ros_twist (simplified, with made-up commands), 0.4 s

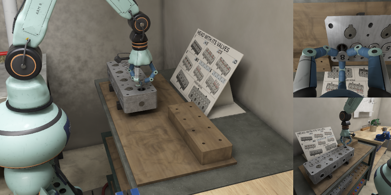R 408 8 150, -1 1 -100, 50 87 0, 23, tips 0 -19 131, 18 10 131, -17 10 131. Base. Camera 147 -1128 681, 21 86 -45, 97 -26 -4

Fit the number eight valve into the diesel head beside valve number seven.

twist: {linear: {x: -0.001, y: -0.002, z: -0.056}, angular: {x: 0.00, y: 0.00, z: 0.00}}
gripper: {position: 0.009}
thumb: {thumb_x: 0.000, thumb_y: 0.000, thumb_z: 0.000}
index: {index_x: 0.000, index_y: 0.001, index_z: -0.004}
middle: {middle_x: 0.000, middle_y: 0.000, middle_z: 0.000}
cmd_vel: {linear: {x: 0.000, y: 0.000}, angular: {z: 0.000}}
